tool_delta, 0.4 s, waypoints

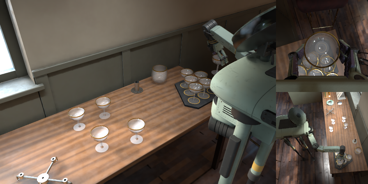R 512 647 1360, 42 89 15, 32 0 -95, 90. Base. Camera 900, -1 55 84, 100 1 0

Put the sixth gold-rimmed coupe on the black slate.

R461500575500499500490 B500500500
